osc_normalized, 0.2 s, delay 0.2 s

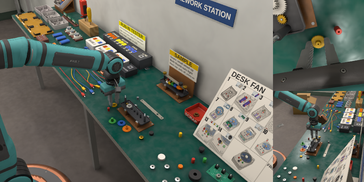R 572 -135 821, 0 0 -100, -96 26 0, 24. Camera -124 -869 1639, 61 52 -60, 64 -76 0

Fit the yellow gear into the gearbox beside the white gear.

[0.001, 0.001, -0.003, 0.000, 0.000, 0.000, 0.56]
